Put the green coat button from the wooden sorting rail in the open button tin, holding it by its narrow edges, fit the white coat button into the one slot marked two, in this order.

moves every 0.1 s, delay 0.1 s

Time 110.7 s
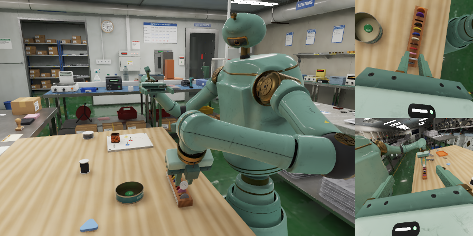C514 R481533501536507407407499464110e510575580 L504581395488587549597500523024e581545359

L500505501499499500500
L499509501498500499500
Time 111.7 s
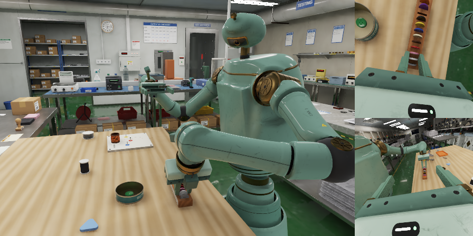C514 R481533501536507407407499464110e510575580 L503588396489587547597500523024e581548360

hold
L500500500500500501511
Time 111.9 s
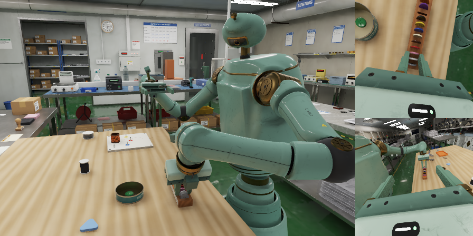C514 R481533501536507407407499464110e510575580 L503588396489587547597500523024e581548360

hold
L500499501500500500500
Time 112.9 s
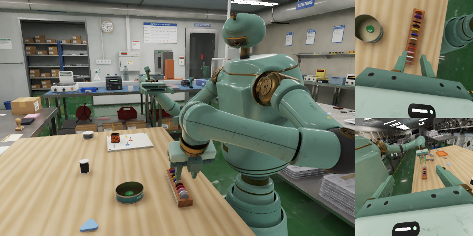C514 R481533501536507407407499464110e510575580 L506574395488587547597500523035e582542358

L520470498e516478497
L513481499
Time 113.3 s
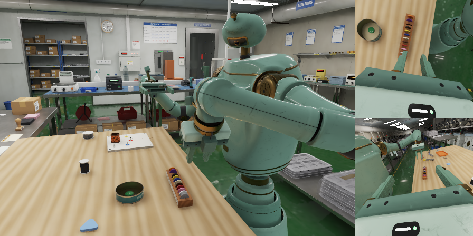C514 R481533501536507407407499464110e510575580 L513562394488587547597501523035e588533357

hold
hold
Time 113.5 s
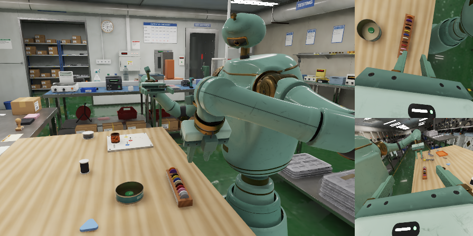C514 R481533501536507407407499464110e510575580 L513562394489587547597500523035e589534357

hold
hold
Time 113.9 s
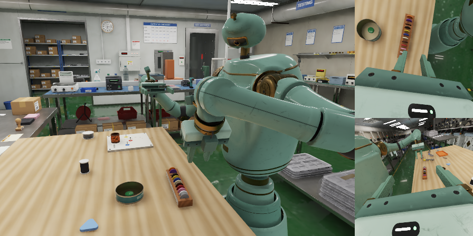C514 R481533501536507407407499464110e510575580 L513562394489587547597500523035e589533357

hold
hold
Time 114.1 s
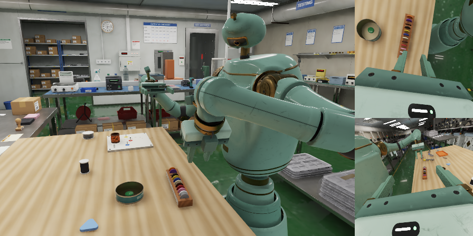C514 R481533501536507407407499464110e510575580 L513562394489587547597500523035e589533357

done
